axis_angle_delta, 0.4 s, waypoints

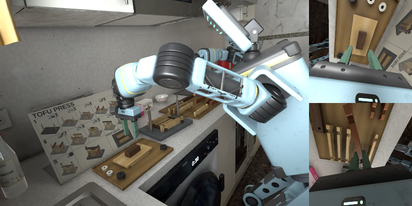R 460 -283 146, 0 -1 -100, -98 -20 1, 11. L 541 347 118, -1 1 -100, 99 -15 -1, 46. Base. Camera 70 908 459, 49 -82 -29, -87 -48 -11

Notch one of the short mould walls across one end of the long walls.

right position: 1.3 13.5 5.3; rotation: 0.02 -0.01 1.00 24.2; gripper: 0.0
left position: 0.0 0.0 0.0
base: 0.0 0.0 0.0
